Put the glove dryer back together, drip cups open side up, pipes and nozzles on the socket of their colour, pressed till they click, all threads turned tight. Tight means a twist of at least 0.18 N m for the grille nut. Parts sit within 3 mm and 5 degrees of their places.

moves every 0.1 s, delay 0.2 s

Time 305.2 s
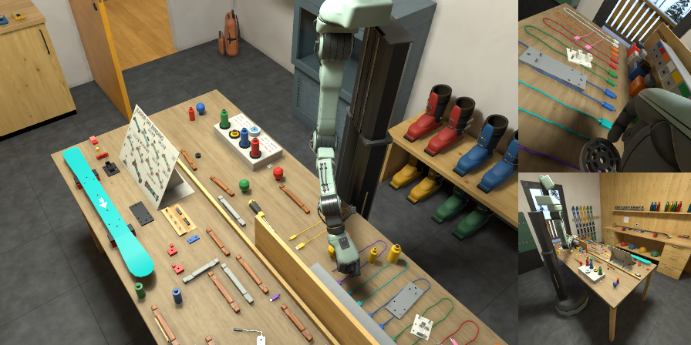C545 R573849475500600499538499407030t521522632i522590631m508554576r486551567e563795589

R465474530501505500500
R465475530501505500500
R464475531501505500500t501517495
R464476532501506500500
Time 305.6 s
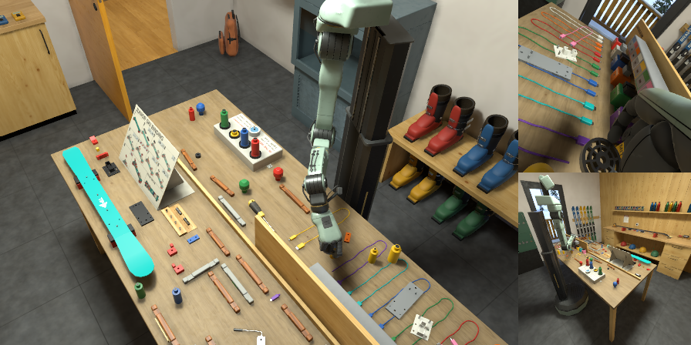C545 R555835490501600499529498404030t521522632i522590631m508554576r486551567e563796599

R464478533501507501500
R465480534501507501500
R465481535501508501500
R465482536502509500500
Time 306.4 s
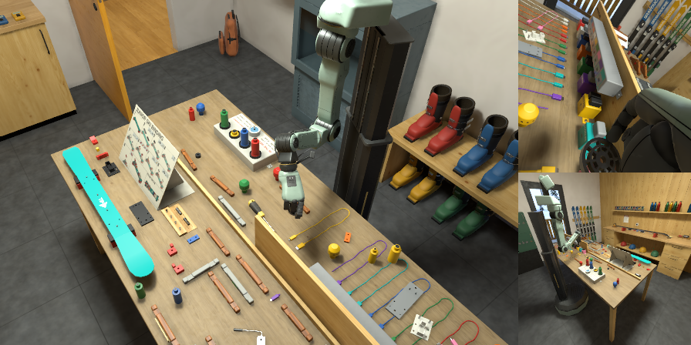C545 R526818519501600499508498400030t521522632i522590631m508554576r486551567e570796609

R467490541502511500500
R468491542502511500500
R469493542501512501500
R472495543501512501500
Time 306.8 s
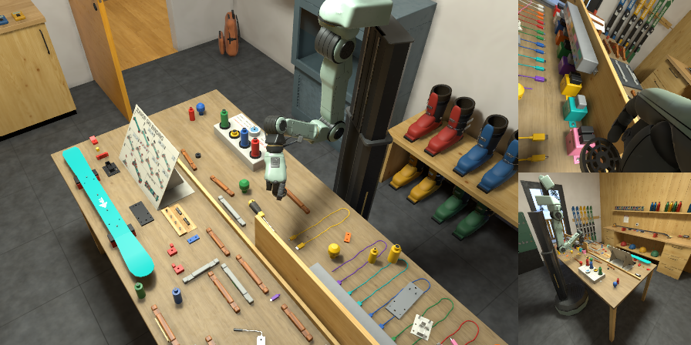C545 R512812537501600499491499400030t521522632i522590631m508554576r486551567e574796608

R475496544502512500500
R477496545502513500500
R478498547501513500500
R481499548501513500500
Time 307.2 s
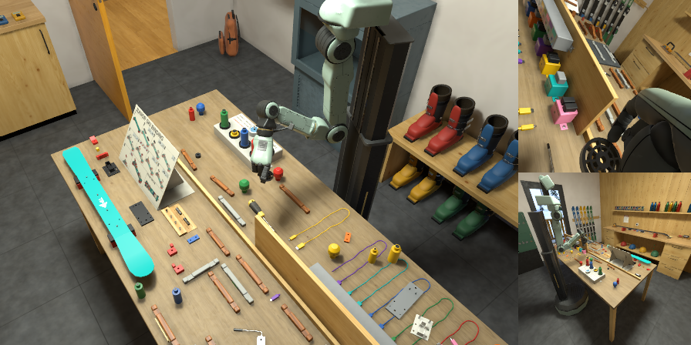C545 R500810557501600498473499404030t521522632i522590631m508554576r486551567e576796605

R483500548502514500500
R485501549502514500500
R487502550502514500500
R489504550502514500500
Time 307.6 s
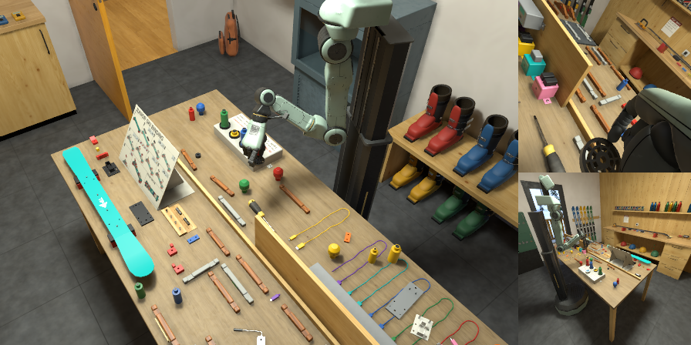C545 R493809578501600498454499411030t521522632i522590631m508554576r486551567e576796601

R490505551501515500500
R492505552501515500500
R494506553502515500500
R495507554502515500500
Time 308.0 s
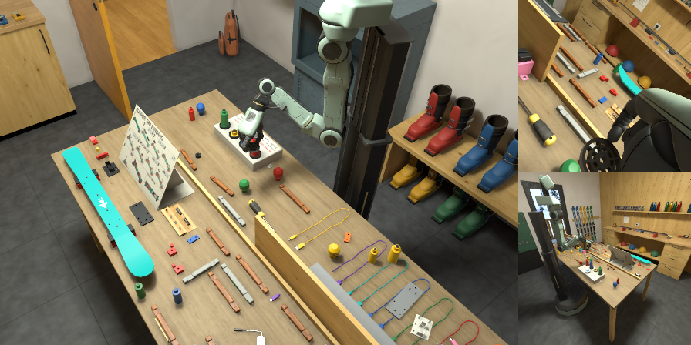C545 R488811601500600498435499424030t521522632i522590631m508554576r486551567e573796599

R495507554501515500500
R496509554501515499500
R497510553502514499500
R497511553502513500500
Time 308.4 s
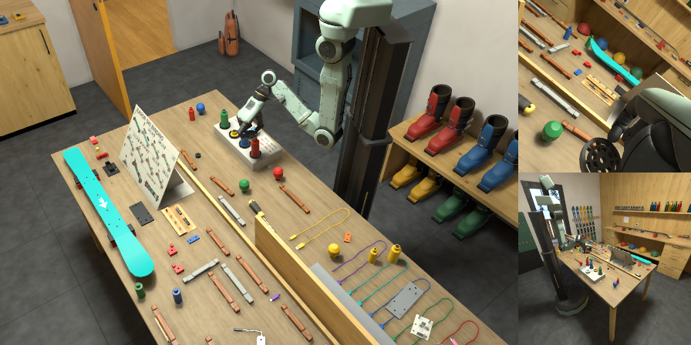C545 R487814624500600498420499441030t521522632i522590631m508554576r486551567e567796600

R498513553501512500500
R501515552501511500500t500517494i502486496
R503519550502509500500
R505525547502506499500
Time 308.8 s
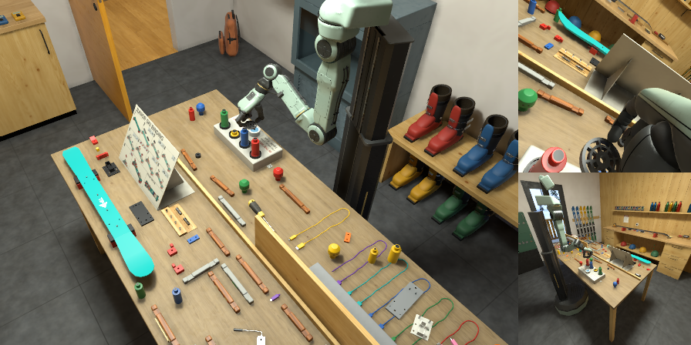C545 R486819647500600498410499457030t521522632i522590631m508554576r486551567e561796606

R507531543501504499500
R507535537501503500500
R506535526
R503530513
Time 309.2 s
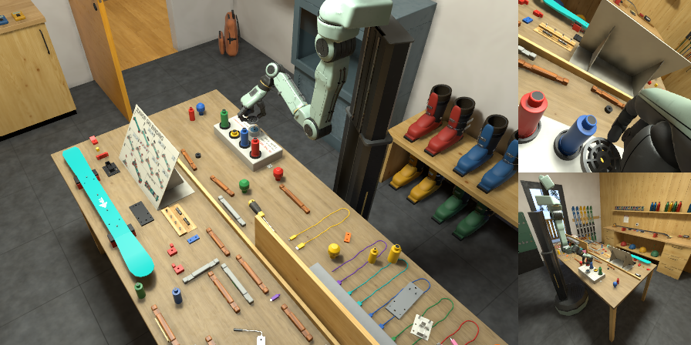C545 R489831667501600498406500465030t521523631i521591632m508554576r486551567e558796613

R501521504
R500510500
hold
hold
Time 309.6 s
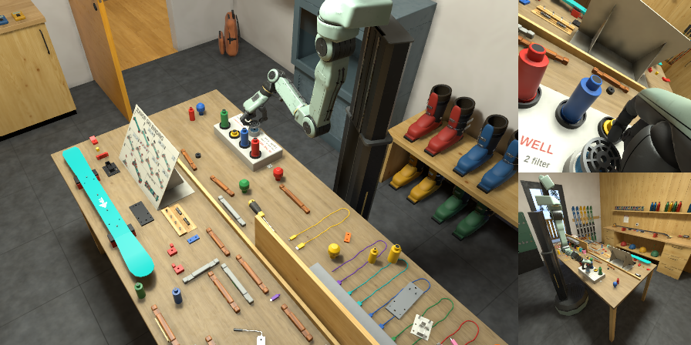C545 R491842672501600499406500466030t521523631i521591632m508554576r486551567e558796614

hold
hold
R500500500499500501500
R500501500
R500504501499500501500
